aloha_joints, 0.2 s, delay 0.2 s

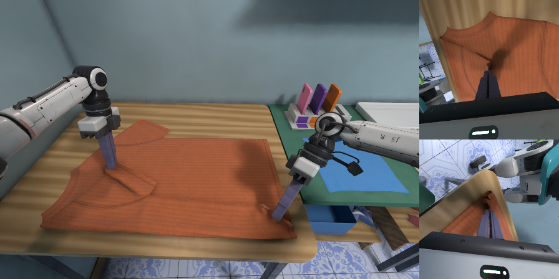R joints 80 41 -100 78 -57 82 -21, 415 -168 835, -44 41 -80, -62 51 60, 4. L joints 74 29 -66 46 73 -107 104, 548 324 861, -27 0 -96, 96 0 -27, 3. Torso joints 356. Base. Head 2 42. Camera 154 3 1331, 74 3 -67, 4 -100 0
[1.289, 0.510, -1.148, 0.804, 1.266, -1.861, 1.817, 0.02, 1.397, 0.722, -1.745, 1.359, -0.999, 1.425, -0.365, 0.03, 0.356, 0.000, 0.000, 0.000, 0.039, 0.735]

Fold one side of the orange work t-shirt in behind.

[1.313, 0.688, -1.165, 1.148, 1.374, -1.883, 1.987, 0.00, 1.416, 0.768, -1.739, 1.455, -1.031, 1.389, -0.374, 0.01, 0.355, 0.000, 0.000, 0.000, 0.039, 0.735]
